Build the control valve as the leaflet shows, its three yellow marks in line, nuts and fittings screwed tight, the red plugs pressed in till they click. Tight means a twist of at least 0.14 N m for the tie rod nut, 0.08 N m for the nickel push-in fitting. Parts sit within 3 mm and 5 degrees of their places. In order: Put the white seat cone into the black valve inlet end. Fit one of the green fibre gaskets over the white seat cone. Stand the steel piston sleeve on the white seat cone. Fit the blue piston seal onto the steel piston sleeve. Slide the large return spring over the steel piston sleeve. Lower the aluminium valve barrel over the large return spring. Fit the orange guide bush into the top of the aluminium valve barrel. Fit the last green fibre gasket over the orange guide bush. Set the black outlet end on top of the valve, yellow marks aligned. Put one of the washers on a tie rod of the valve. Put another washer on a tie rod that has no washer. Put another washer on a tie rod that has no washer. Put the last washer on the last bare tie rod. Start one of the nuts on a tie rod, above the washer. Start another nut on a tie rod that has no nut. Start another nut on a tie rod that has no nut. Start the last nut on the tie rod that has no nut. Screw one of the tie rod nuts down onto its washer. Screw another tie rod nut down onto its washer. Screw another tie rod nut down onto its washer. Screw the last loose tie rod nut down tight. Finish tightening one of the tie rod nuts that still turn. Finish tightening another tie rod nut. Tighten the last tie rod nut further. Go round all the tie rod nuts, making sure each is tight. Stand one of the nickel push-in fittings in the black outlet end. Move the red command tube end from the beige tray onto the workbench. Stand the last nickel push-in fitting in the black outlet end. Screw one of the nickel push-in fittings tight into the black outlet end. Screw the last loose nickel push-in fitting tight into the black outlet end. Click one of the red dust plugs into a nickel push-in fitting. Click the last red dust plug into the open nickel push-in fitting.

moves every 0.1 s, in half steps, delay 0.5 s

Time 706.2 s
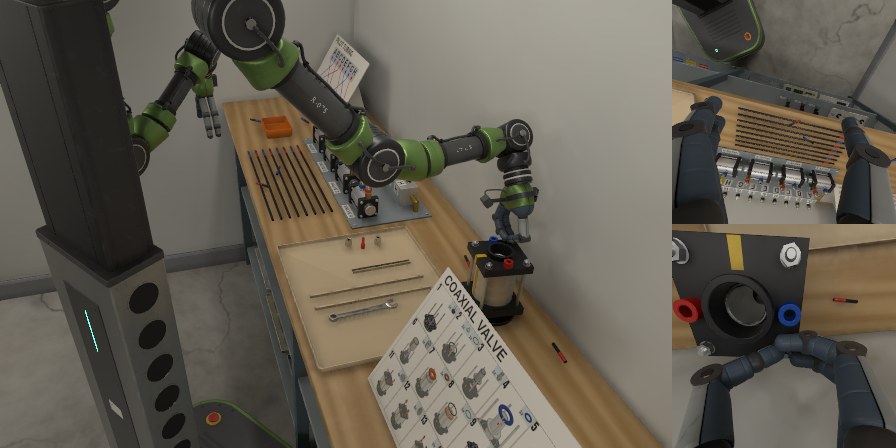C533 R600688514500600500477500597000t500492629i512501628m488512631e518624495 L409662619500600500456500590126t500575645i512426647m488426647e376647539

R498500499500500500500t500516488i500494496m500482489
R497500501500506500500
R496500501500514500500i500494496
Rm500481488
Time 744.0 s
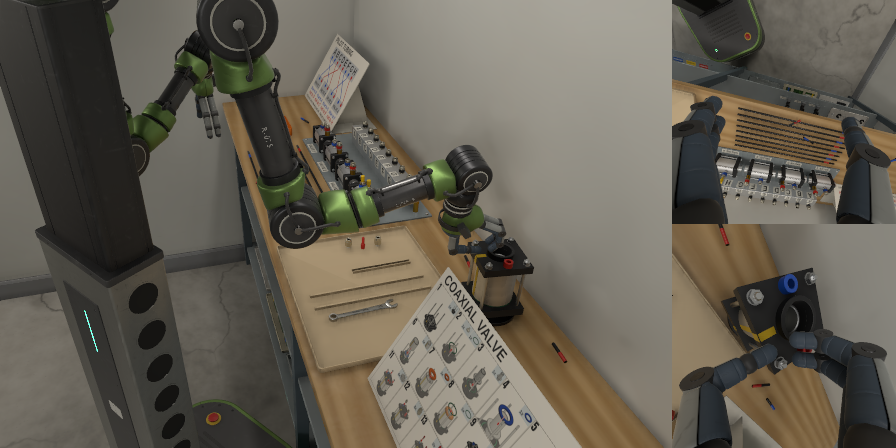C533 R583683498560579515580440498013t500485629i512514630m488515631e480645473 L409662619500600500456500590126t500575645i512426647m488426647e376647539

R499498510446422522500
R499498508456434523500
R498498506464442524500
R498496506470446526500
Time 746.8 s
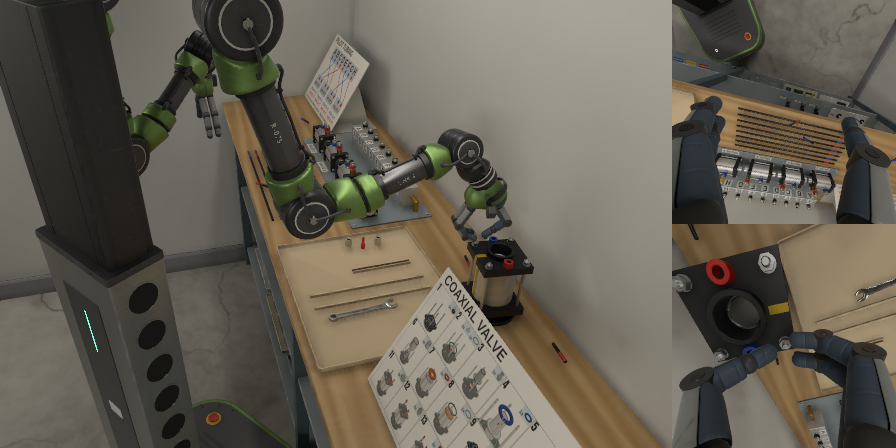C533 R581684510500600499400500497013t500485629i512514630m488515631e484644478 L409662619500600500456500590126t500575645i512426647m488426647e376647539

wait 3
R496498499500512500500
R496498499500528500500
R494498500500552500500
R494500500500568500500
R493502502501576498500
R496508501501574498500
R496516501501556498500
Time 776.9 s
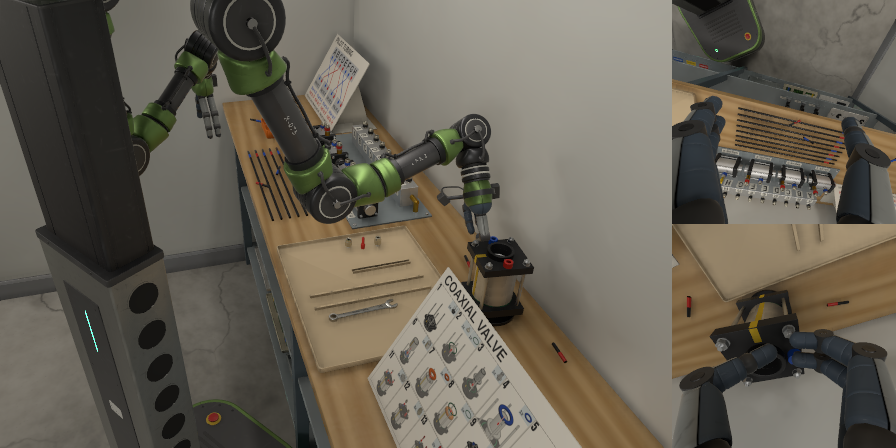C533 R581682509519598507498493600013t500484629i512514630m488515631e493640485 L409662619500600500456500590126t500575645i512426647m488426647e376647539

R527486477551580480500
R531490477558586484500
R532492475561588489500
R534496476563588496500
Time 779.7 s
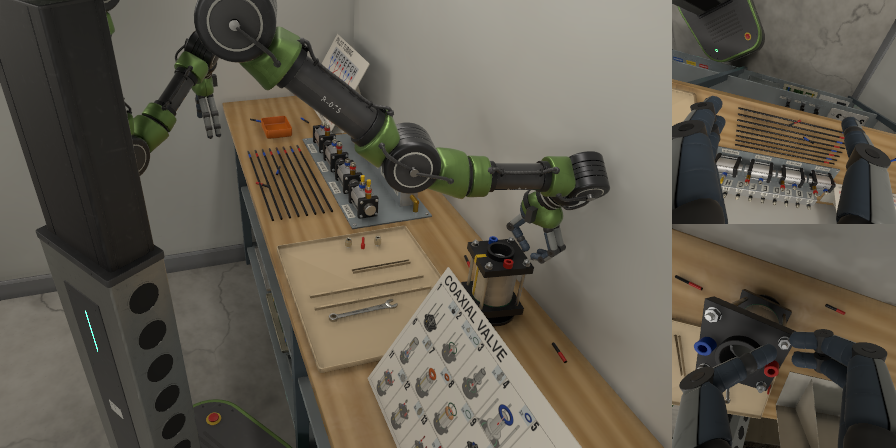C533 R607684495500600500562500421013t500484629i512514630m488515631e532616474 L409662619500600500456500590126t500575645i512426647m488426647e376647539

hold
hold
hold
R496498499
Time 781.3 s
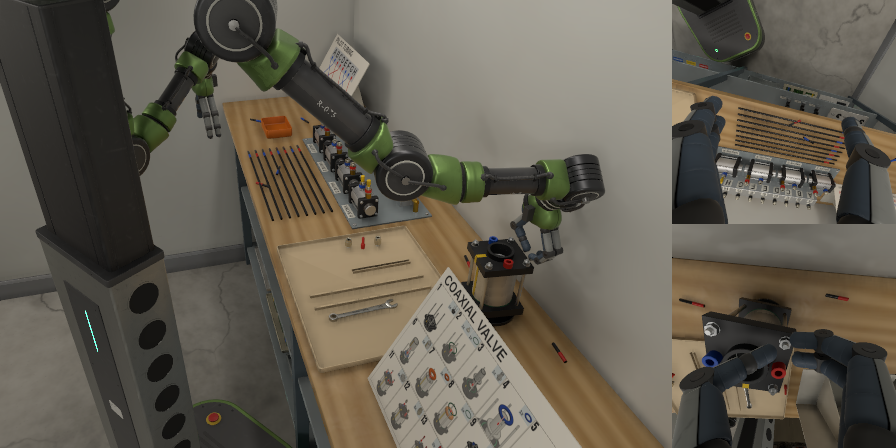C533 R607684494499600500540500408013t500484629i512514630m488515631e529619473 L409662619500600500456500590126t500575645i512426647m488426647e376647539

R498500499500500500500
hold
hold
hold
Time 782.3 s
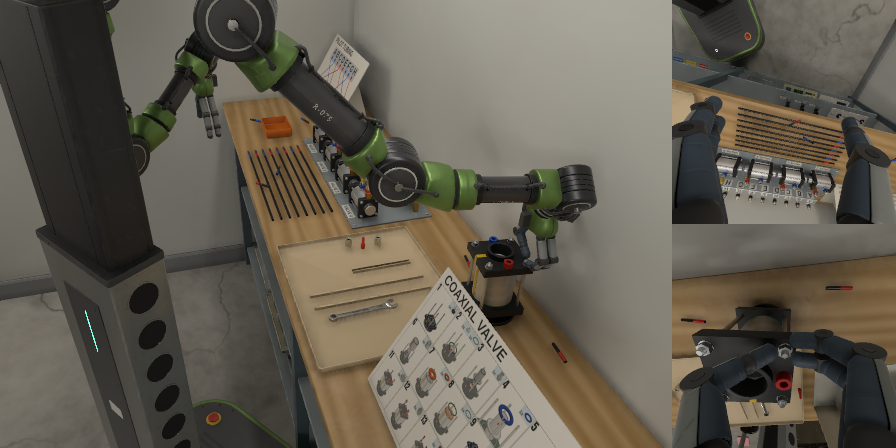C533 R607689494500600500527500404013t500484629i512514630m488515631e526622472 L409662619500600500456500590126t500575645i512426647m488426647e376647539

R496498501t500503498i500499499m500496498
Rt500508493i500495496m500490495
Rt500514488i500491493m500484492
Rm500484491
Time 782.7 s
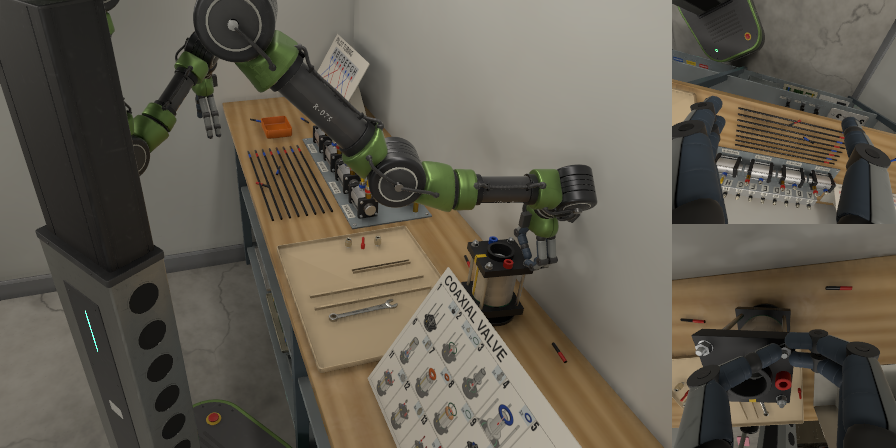C533 R607689494500600500527500404005t500489629i512510630m488512631e526622472 L409662619500600500456500590126t500575645i512426647m488426647e376647539

R496498499500502500500t500512491i500495497m500485493
R496498499500514500500t500514490i500496498m500484492
R496496499500528500500t500513490
R497498497500540500500t500510493i500498499m500487494
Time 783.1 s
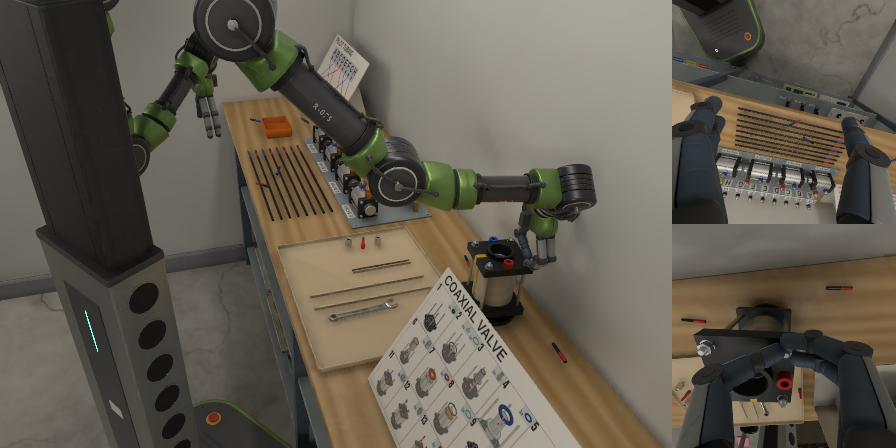C533 R607688494500600500527500404000t500492629i512505629m488513631e526622472 L409662619500600500456500590126t500575645i512426647m488426647e376647539

R497498497500544500500t500512491i500497498m500485493
R497498497501534498500t500514490i500496497m500484492
Rt500515488i500495496m500483490
Rt500516488i500494496m500482490
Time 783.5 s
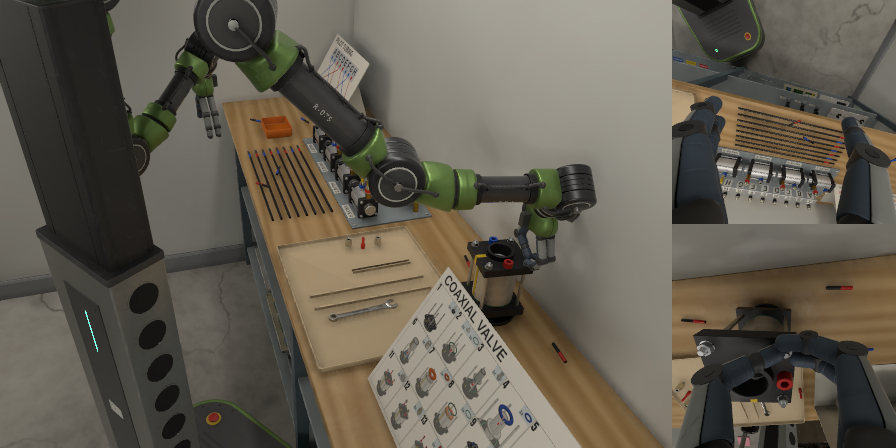C533 R607689494499600500526500403000t500492629i512501627m488513631e526622472 L409662619500600500456500590126t500575645i512426647m488426647e376647539

hold
Rt500516487
Ri500494496
R496498499500504500500
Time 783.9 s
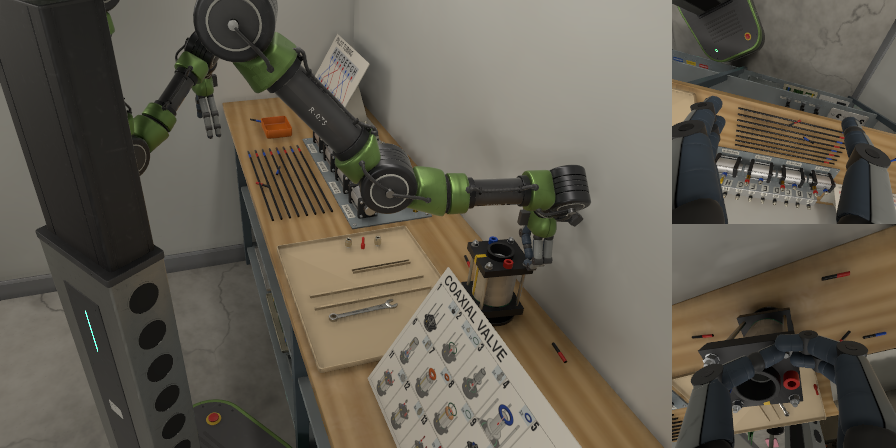C533 R607689494499600500506500400000t500492629i512501627m488513631e522625472 L409662619500600500456500590126t500575645i512426647m488426647e376647539

R497496497500522500500
R497496497500544500500
R498496495500562500500
R496498494501568498500
R496498494503552499500
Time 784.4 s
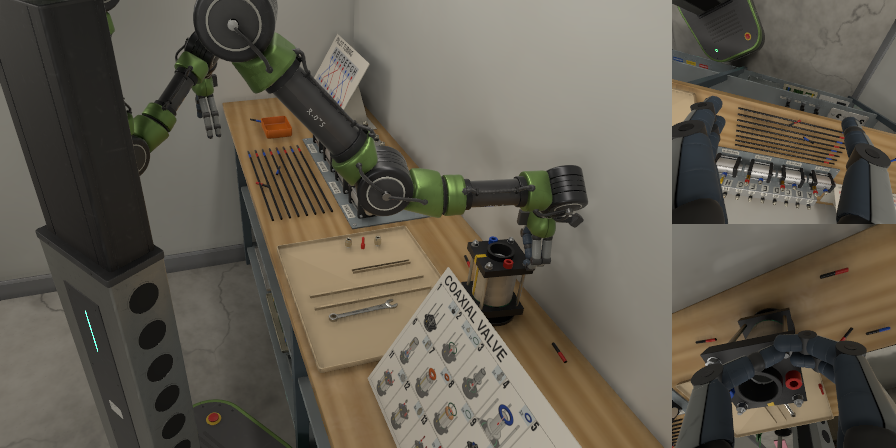C533 R607689494500600500502500400000t500492629i512500627m488513631e521626472 L409662619500600500456500590126t500575645i512426647m488426647e376647539

Rt500515489i500496497
Rt500516488i500495496m500481489
hold
hold
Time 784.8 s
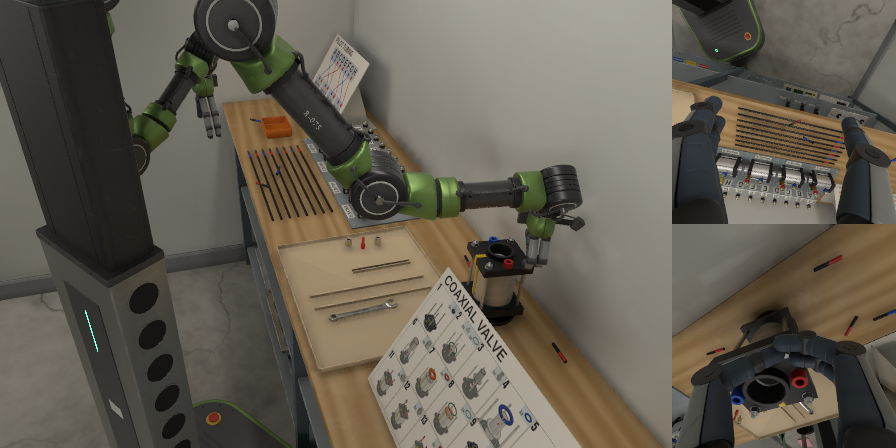C533 R607689494499600499485499401000t500492629i512499627m488513631e518628472 L410662619500600500456500590126t500575645i512426647m488426647e376647539

hold
R497496497500522500500
R497496497500542500500
R495496496498560499500
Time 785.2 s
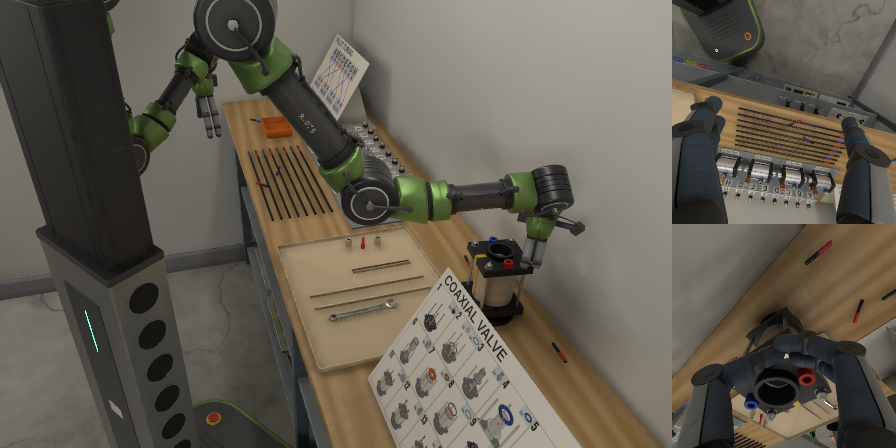C533 R607689493500600501463500407000t500492629i512499627m488513631e514631472 L409662619500600500456500590126t500575645i512426647m488426647e376647539

R496498494500564500500
R495498496500550500500t500515490i500496497m500482490
R495498496t500516488i500495496m500481488
hold
hold
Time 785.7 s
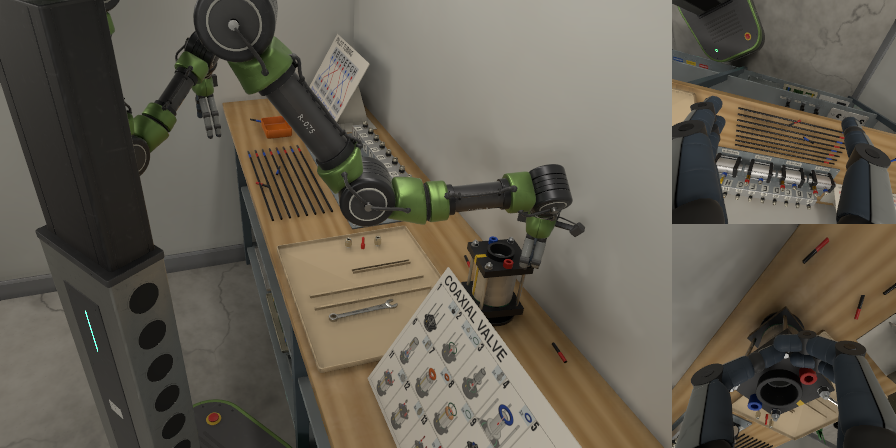C533 R607689493499600501459500409000t500492629i512499627m488513631e513632472 L409662619500600500456500590126t500575645i512426647m488426647e376647539

hold
hold
R496498499499510497500
R494498498498520499500
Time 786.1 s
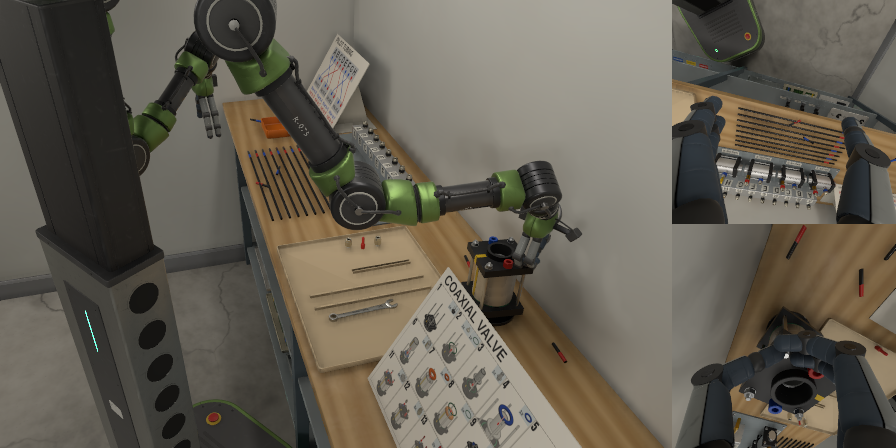C533 R607688493499600501432500426000t500492629i512500627m488513632e509634473 L409662619500600500456500590126t500575645i512426647m488426647e376647539

R494498498500520500500
hold
R496498499
hold
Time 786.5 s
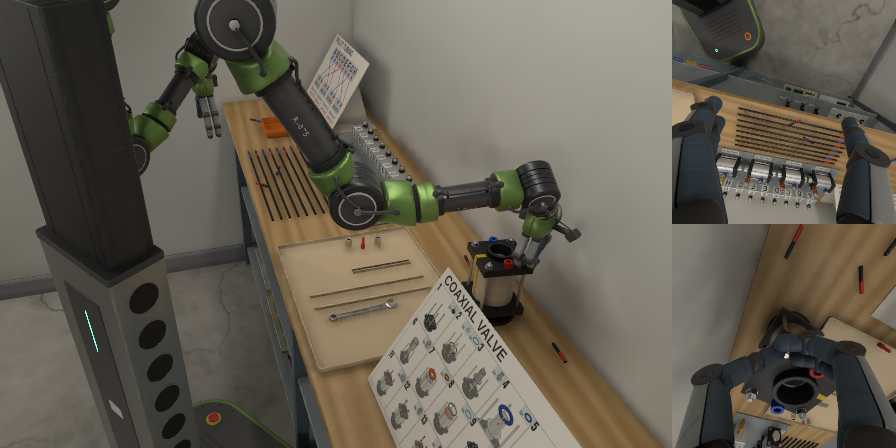C533 R607689493499600501431500428000t500492629i512499627m488513632e508635473 L409662619500600500456500590126t500575645i512426647m488426647e376647539

hold
R496498499499494497500t500512492i500496497m500485491
R498498499499486497500t500504497i500499499m500494497
R497498501500472500500t500499500i500501500m500501500
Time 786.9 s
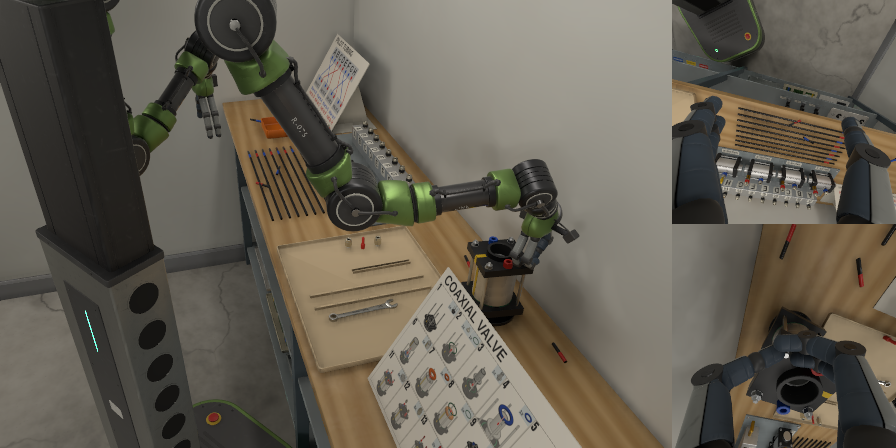C533 R606689492499600500425500434000t500492629i512499627m488513632e507635473 L410662619500600500456500590126t500575645i512426647m488426647e376647539

R499498502500456500500t500498500i500502500m500502500
R501496504500432500500t500496500i500503500m500504500
R504496508500408500500t500494500i500511501m500506500
R501494511500392500500i500511502m500502499
R498492512502384501500t500496501i500510503m500499500
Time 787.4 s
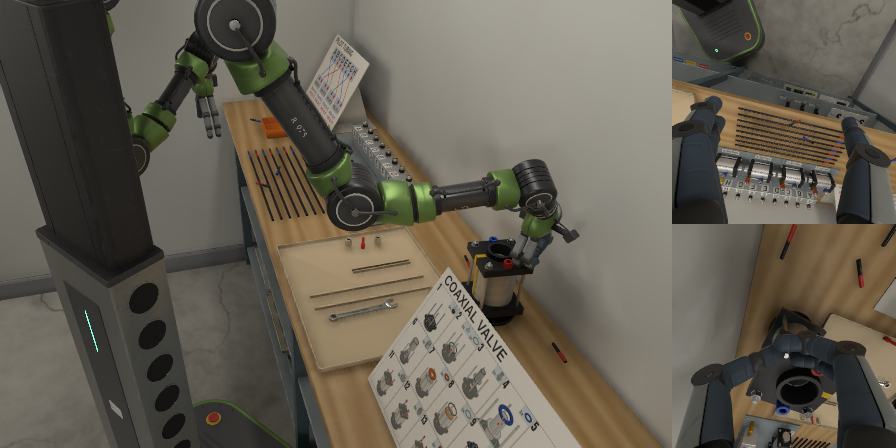C533 R606688492500600500425500433000t500492629i512500627m488513632e507635473 L409662619500600500456500590126t500575645i512426647m488426647e376647539

R497494509502382501500m500497499
R496498505504386501500i500503502
R497498501502416501500i500502501
R496498501502450501500
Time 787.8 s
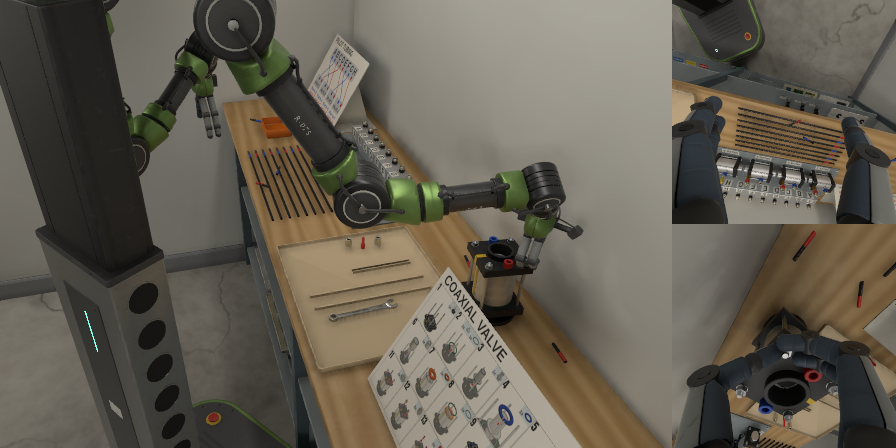C533 R607689493499600499450499414004t500488629i512504627m488516632e512633472 L409662619500600500456500590126t500575645i512426647m488426647e376647539

hold
hold
hold
hold
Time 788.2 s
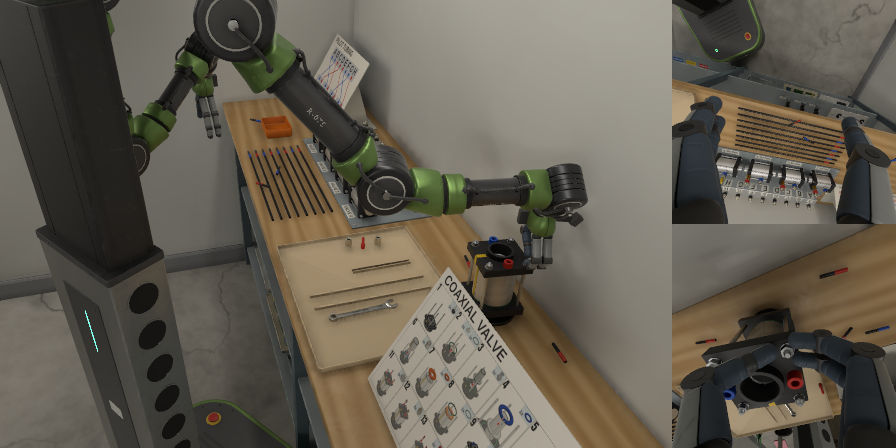C533 R607689494500600499509499400012t500485630i512513630m488515631e522625472 L410662619500600500456500590126t500575645i512426647m488426647e376647539

R498498499
hold
hold
hold
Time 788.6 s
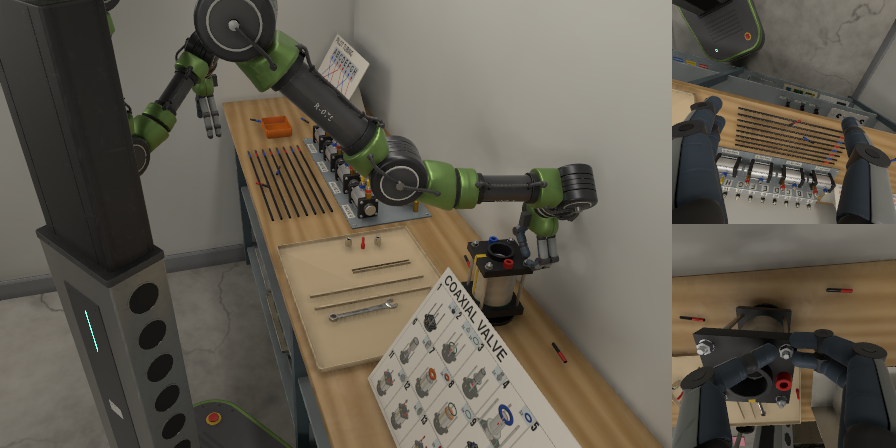C533 R607689494500600500530500405013t500485630i512514631m488515630e526621473 L409662619500600500456500590126t500575645i512426647m488426647e376647539

R496496499500496500500
R496496499500492500500
hold
R496498499
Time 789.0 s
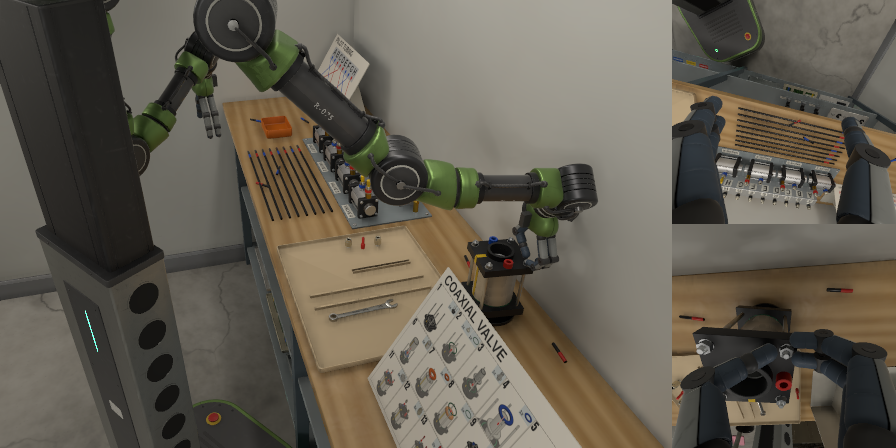C533 R607689494499600500531500405013t500485630i512514631m488515630e527621473 L409662619500600500456500590126t500575645i512426647m488426647e376647539

hold
hold
Rt500505500i500496500m500496500
Ri500495500m500495500
Rt500505500i500495500m500495500
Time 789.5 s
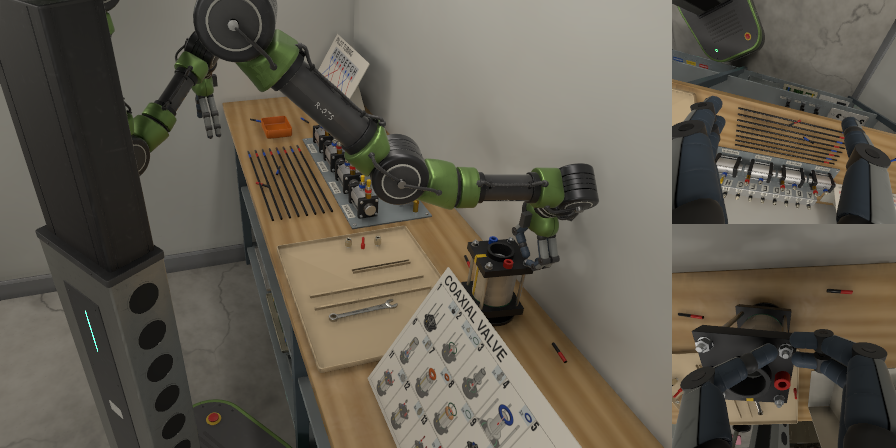C533 R607689494499600500533500405013t500485630i512514631m488515630e527620473 L409662619500600500456500590126t500575645i512426647m488426647e376647539

Rt500505500i500495500m500500499
Rt500505500i500495500m500500499
Rt500500499i500495500
Rt500506495i500496497m500494497
Rt500511490i500493494m500488494
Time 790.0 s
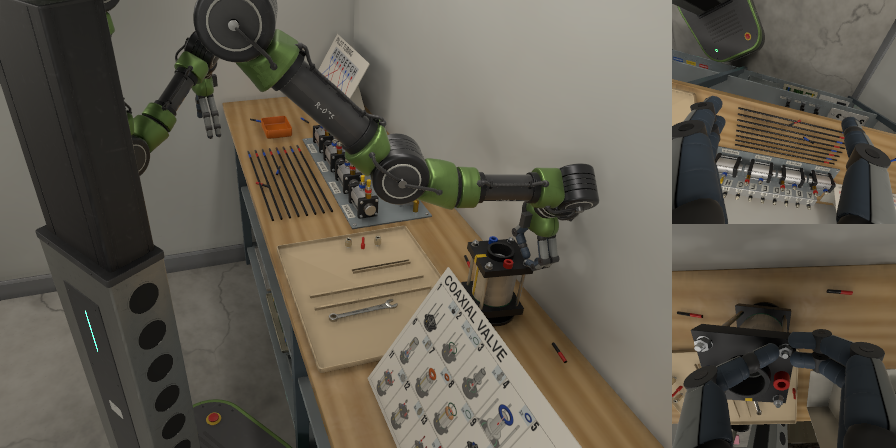C533 R607689494499600500534500406007t500488630i512512631m488512631e527620473 L409662619500600500456500590126t500575645i512426647m488426647e376647539

R498498499501502498500t500514489i500492493m500486493
R498496499501514498500t500511493i500496498m500488495
R497496497501528498500t500507496i500501501m500491497
R497496497500540500500m500491496
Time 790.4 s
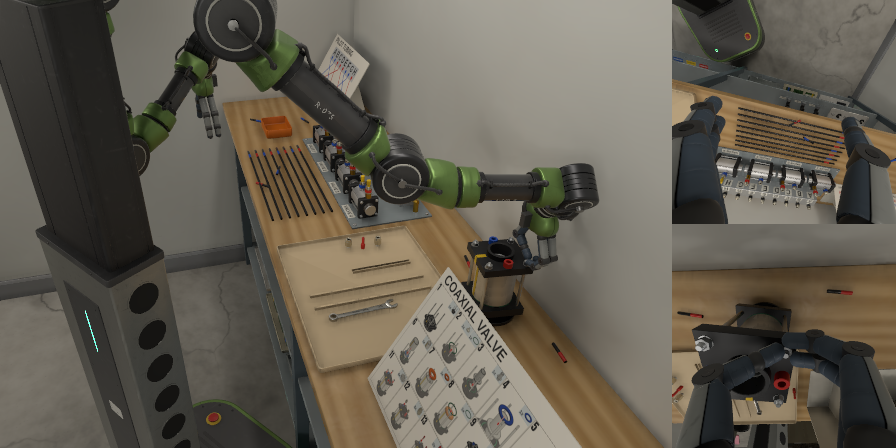C533 R607688494499600500534500406000t500492630i512506631m488513631e527620473 L409662619500600500456500590126t500575645i512426647m488426647e376647539

R498498495500544500500
R497498497502534501500t500509494i500499499m500489494
Rt500507495i500500499m500491495
Rt500509494i500498499m500489494
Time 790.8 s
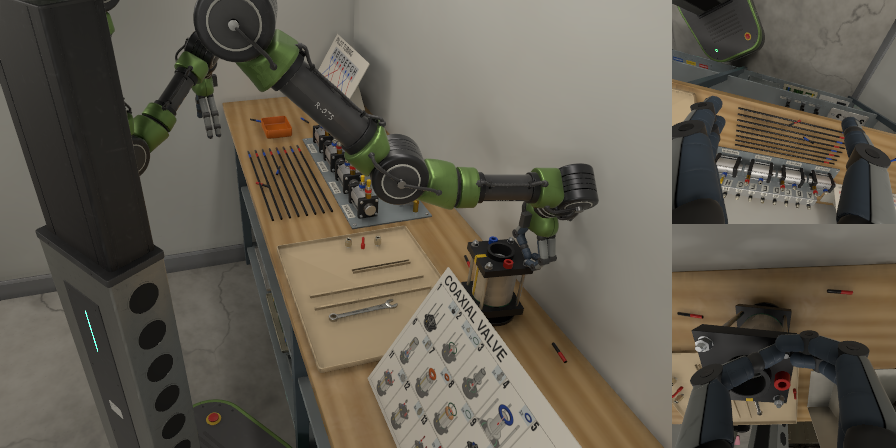C533 R607689494499600500533500406000t500492628i512501626m488513631e527621473 L409662619500600500456500590126t500575645i512426647m488426647e376647539

R499498497500504500500t500511492i500497498m500488493
Rt500512491i500496498m500486492
Rt500514490i500495497m500485491
Rt500516488i500494496m500483490
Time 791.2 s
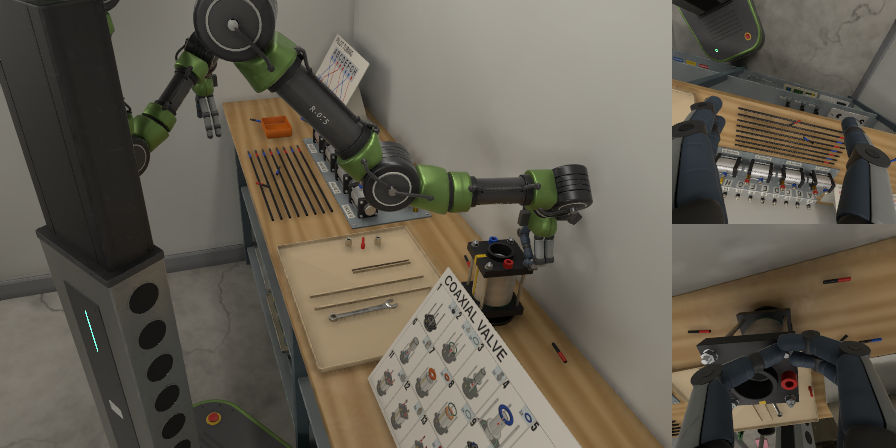C533 R607688494500600499515500401000t500492629i512503628m488513631e523624472 L409662619500600500456500590126t500575645i512426647m488426647e376647539

R497498497500508500500
R497498497500514500500i500494496m500482489
R497498497500514500500
hold
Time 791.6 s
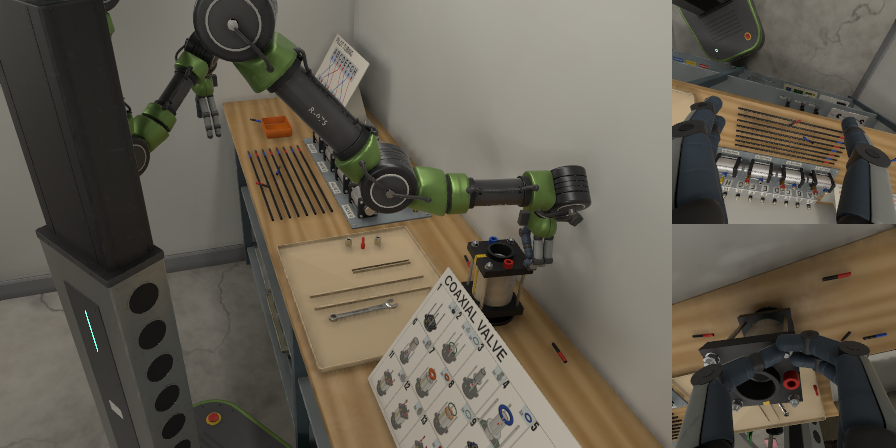C533 R607688494499600500508500400000t500492629i512501627m488513631e522625472 L409662619500600500456500590126t500575645i512426647m488426647e376647539

R496498499
hold
hold
R497498497501516498500
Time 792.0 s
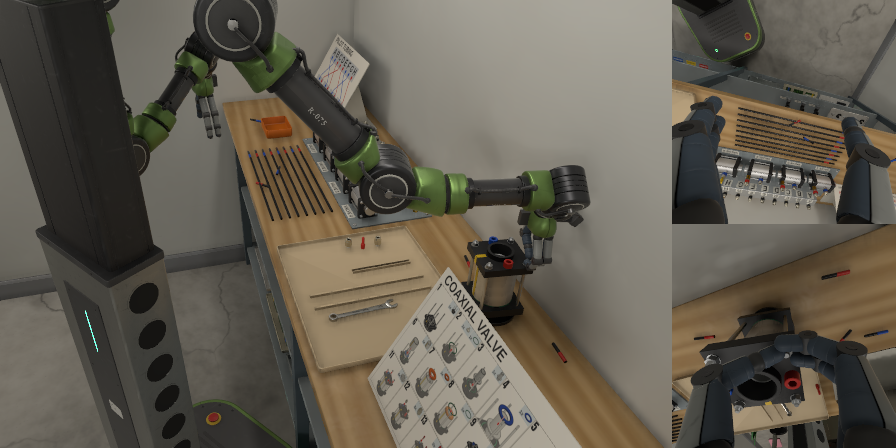C533 R607688494499600500505500400000t500492629i512500626m488513631e522625472 L409662619500600500456500590126t500575645i512426647m488426647e376647539

R497498497501530498500
R497498497500530500500
R497498497500520500500
hold
hold
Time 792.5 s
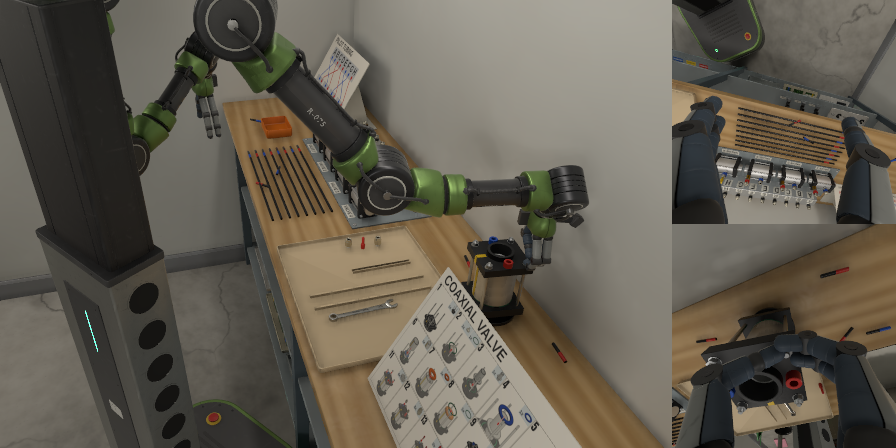C533 R607688494499600500502500400000t500492629i512500626m488513631e521626472 L409662619500600500456500590126t500575645i512426647m488426647e376647539

hold
hold
R496498499500510500500
R497498497500518500500
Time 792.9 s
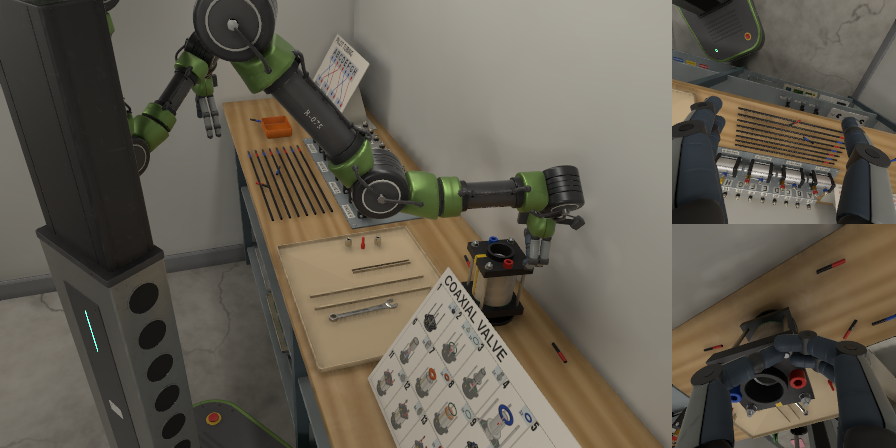C533 R607688494499600500489500401000t500492629i512500626m488513631e519628472 L409662619500600500456500590126t500575645i512426647m488426647e376647539

R497498497500518500500
hold
hold
hold
hold
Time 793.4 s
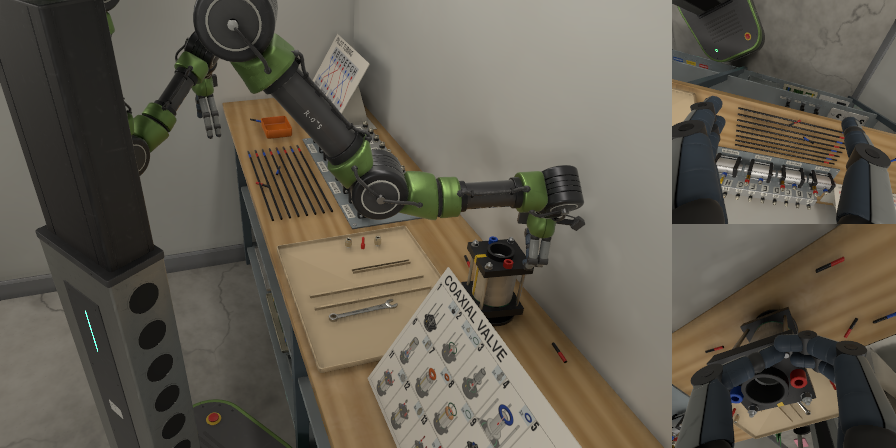C533 R607688494499600500488500401000t500492629i512500626m488513631e518628472 L409662619500600500456500590126t500575645i512426647m488426647e376647539

R496498499501512498500
R496498499501524498500
R497498497500534500500
R497498497500536500500
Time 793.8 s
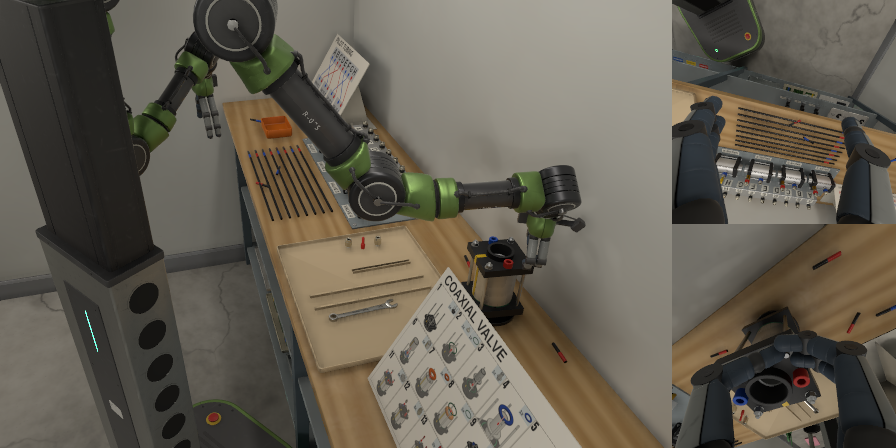C533 R607688493499600500480500402000t500492629i512500626m488513631e517629472 L409662619500600500456500590126t500575645i512426647m488426647e376647539

R497498497500526500500
hold
R496498499t500516489m500481488
hold
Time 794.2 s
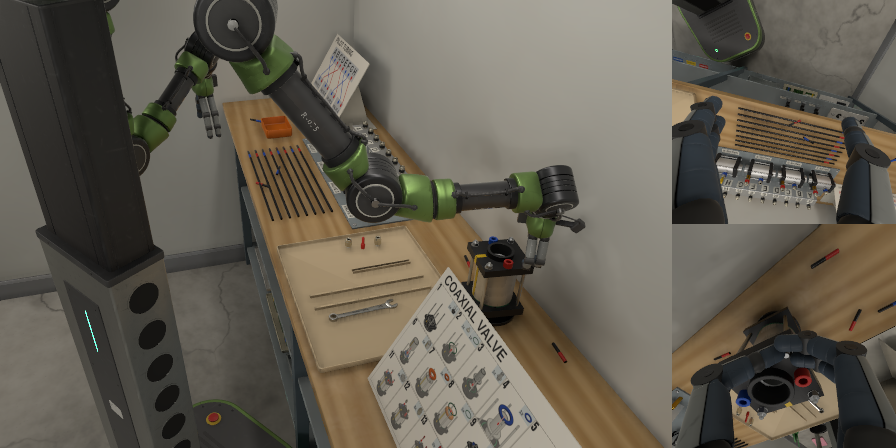C533 R607689493500600500476500403000t500492629i512500626m488513631e516630472 L409662619500600500456500590126t500575645i512426647m488426647e376647539

hold
R496498499500510500500
R496498499500516500500
R496498499500516500500
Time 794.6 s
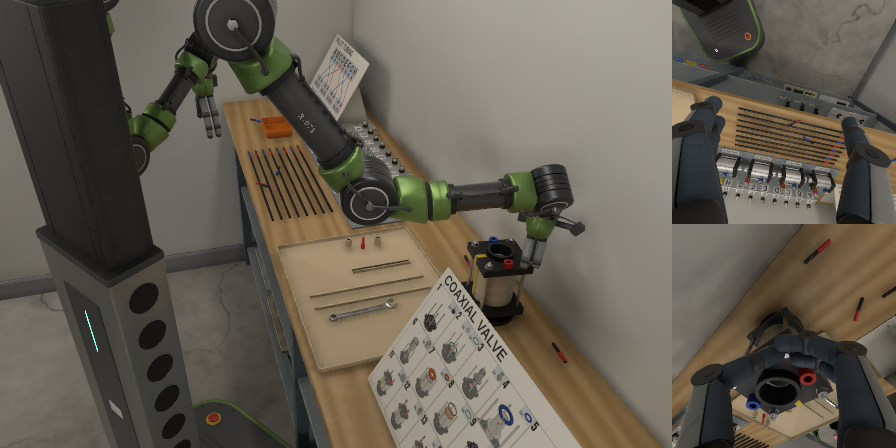C533 R607689493499600500461500408000t500492629i512500626m488513631e514631472 L409662619500600500456500590126t500575645i512426647m488426647e376647539

hold
hold
hold
hold
Rt500512492i500496497m500485491
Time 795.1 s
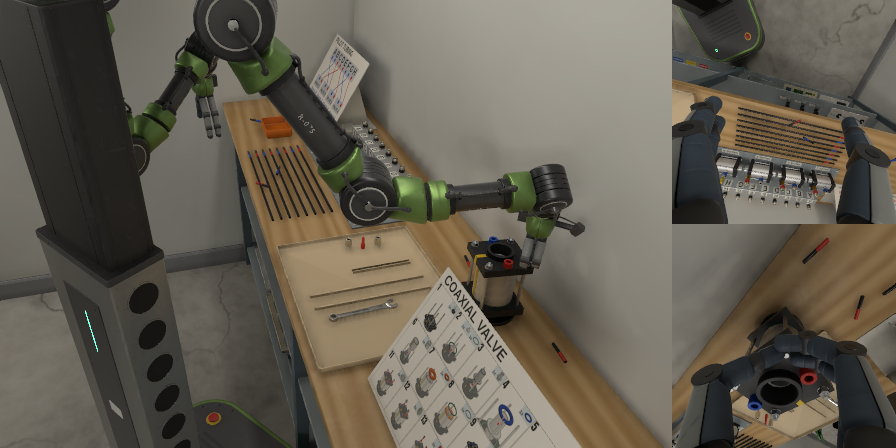C533 R607688493499600500458500409000t500492629i512500626m488513631e513632472 L409662619500600500456500590126t500575645i512426647m488426647e376647539

Rt500504497i500499499m500494497
Rt500499500i500501500m500501500
Rt500498500i500502500m500502500
Rt500496500i500503500m500504500
Rt500494500i500510501m500505500
Rt500494501i500511503m500501500
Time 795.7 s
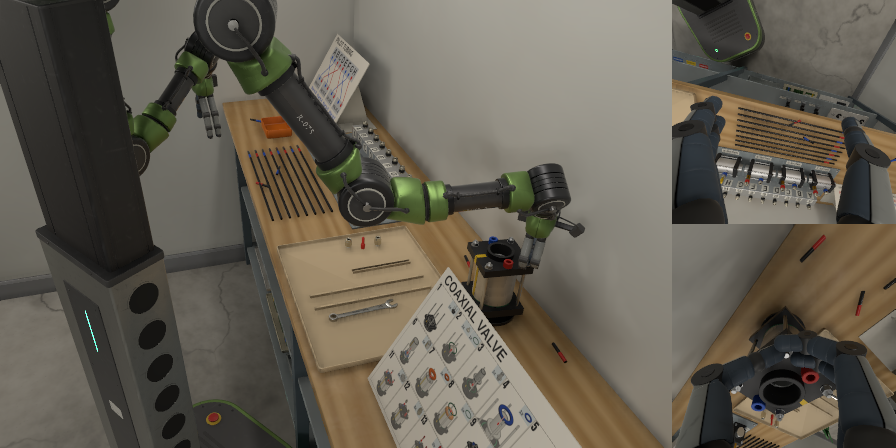C533 R607688493499600500454500411000t500492629i512500626m488513631e513632472 L409662619500600500456500590126t500575645i512426647m488426647e376647539

Rm500499499
Ri500506502
R496492499m500498499
R496486499i500502501
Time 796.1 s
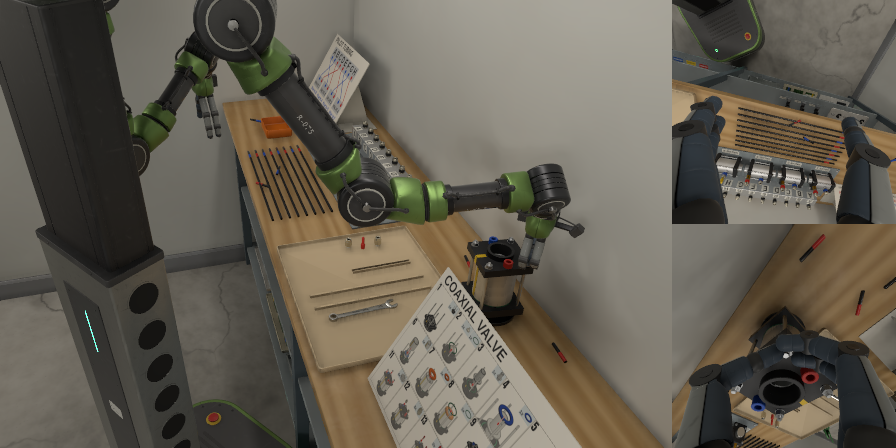C533 R607689493499600500454500411001t500490629i512502627m488515631e512632472 L409662619500600500456500590126t500575645i512426647m488426647e376647539

R496474501501492498500
R497464503499480497500
R495460509499456496500
R494464513500432494500
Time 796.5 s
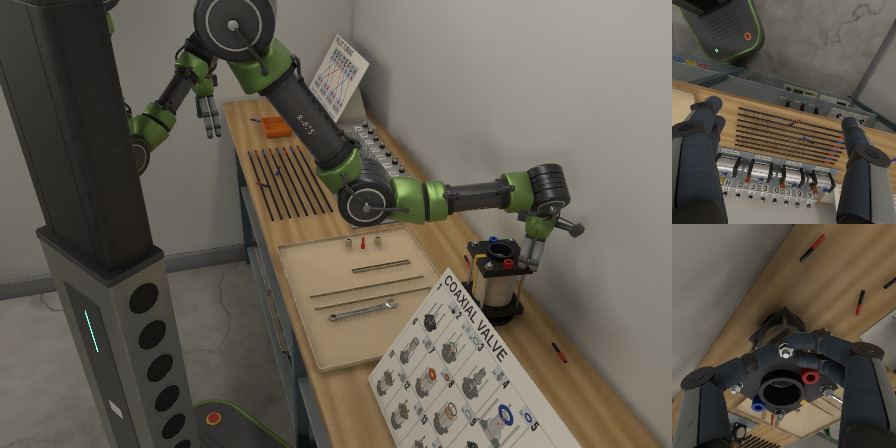C533 R607689493499600500454500411012t500485629i512512629m488516631e512632472 L409662619500600500456500590126t500575645i512426647m488426647e376647539

R490472516499412491500
R490478518498400487500
R489480520496394480500
R488482521496392473500
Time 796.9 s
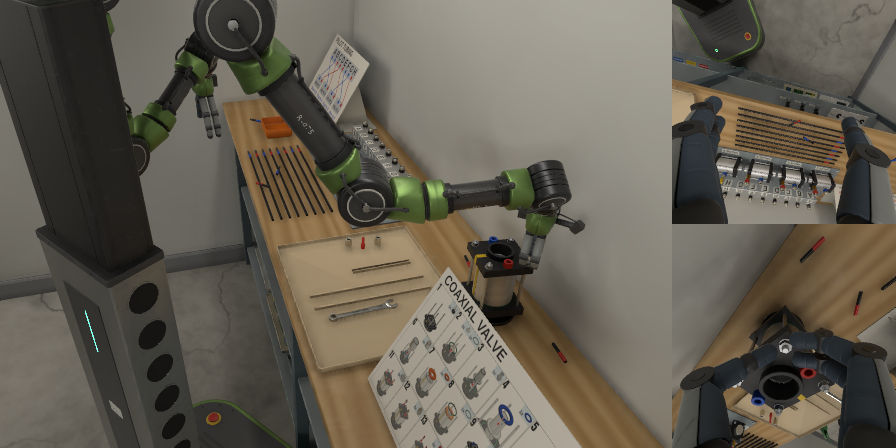C533 R606686493500600500457500410013t500485630i512514630m488515630e512632472 L409662619500600500456500590126t500575645i512426647m488426647e376647539

R487482521492392468500
R487484521491396465500
R487488519490410463500
R488490515490426463500
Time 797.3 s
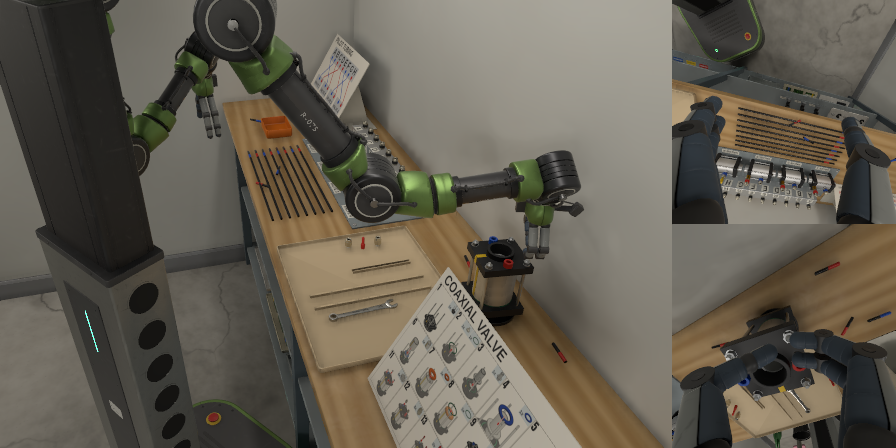C533 R606681495504600500496500400013t500485630i512514630m488515630e516630472 L409662619500600500456500590126t500575645i512426647m488426647e376647539

R490494511490438463500
R490496511486444461500
R490496511480436459500
R488498515471424456500
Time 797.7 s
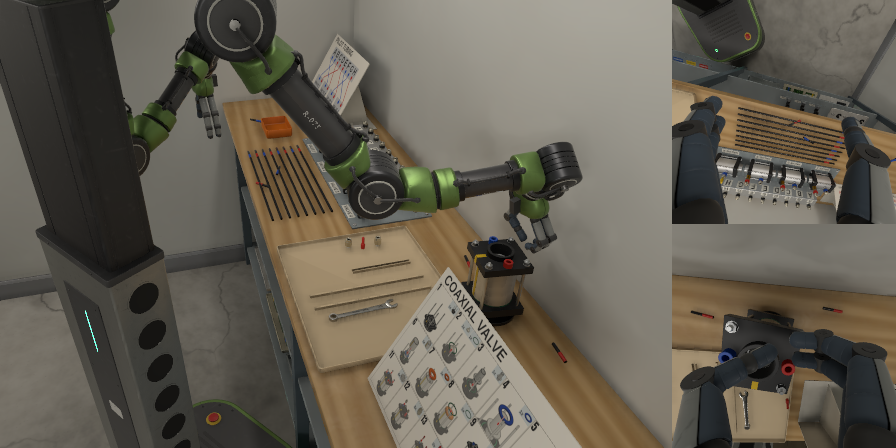C533 R605679498520598503550493414013t500485630i512514630m488515630e517629474 L409662619500600500456500590126t500575645i512426647m488426647e376647539

R488498517462414457500
R487498519455410459500
R487498519451410464500
R489498520447410469500
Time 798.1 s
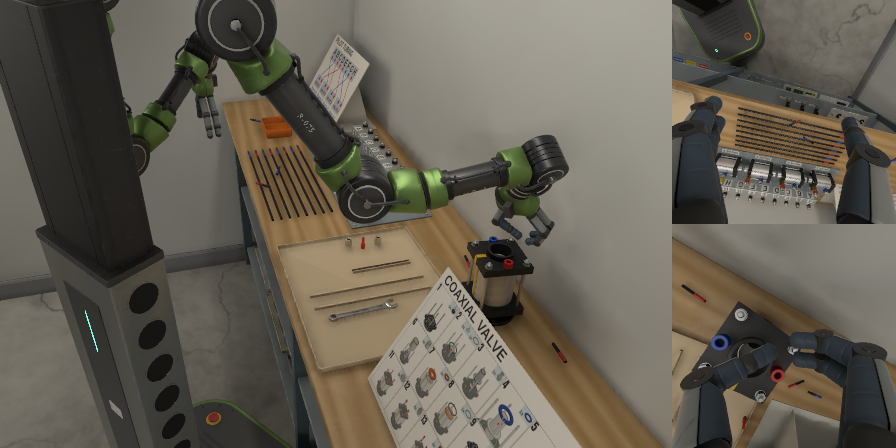C533 R604678500535593508573478436013t500485630i512514630m488515630e511633475 L409662619500600500456500590126t500575645i512426647m488426647e376647539

R489500520444412479500
R491502520441412488500
R491506520439410500500
R493508521437412510500
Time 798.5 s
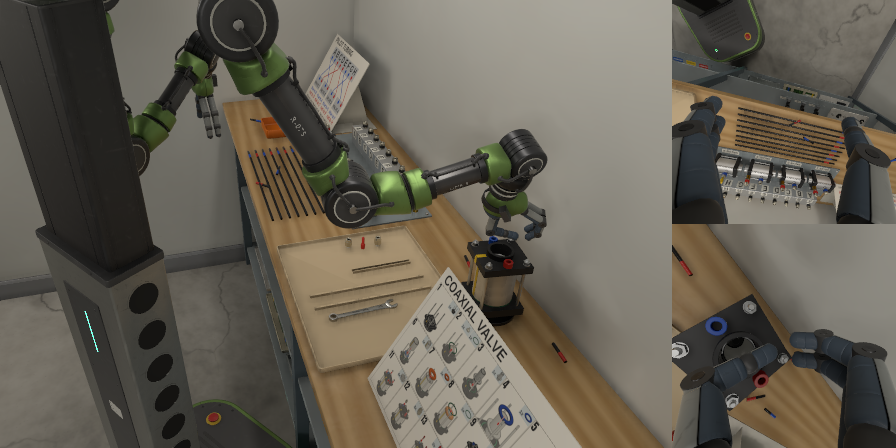C533 R603678503553584512584449479013t500485630i512514630m488515630e504637477 L409662619500600500456500590126t500575645i512426647m488426647e376647539

R494508519445422517500
R495506515454434522500
R496506511462444525500
R497504509468448527500
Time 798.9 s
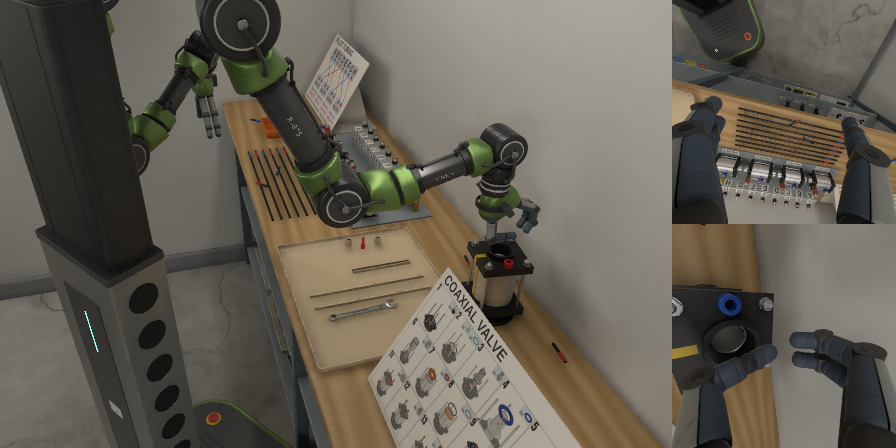C533 R602678506559580515575440527013t500485630i512514630m488515630e501638480 L409662619500600500456500590126t500575645i512426647m488426647e376647539

R497504509470448532500
R499504510472448539500
R500504513474448544500
R500506513476444547500
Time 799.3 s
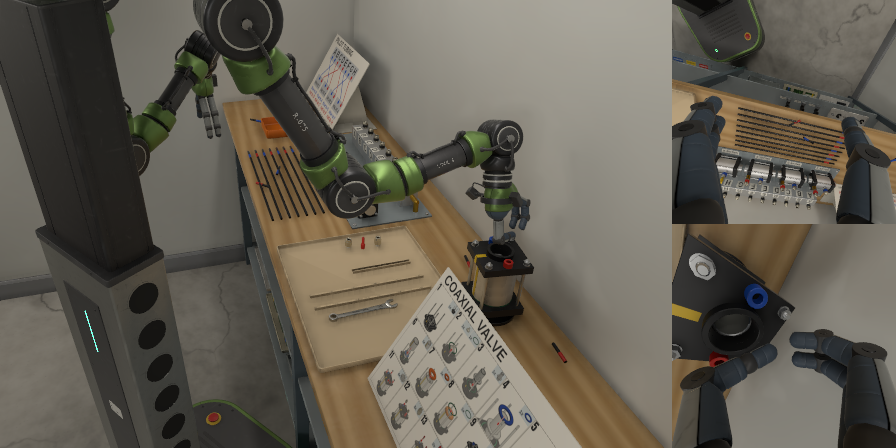C533 R601680509546588514551461577013t500485630i512514630m488515630e504635485 L409662619500600500456500590126t500575645i512426647m488426647e376647539

R497508514479432537500
R495508513484422528500
R492508512490426516500
R492504510495440509500
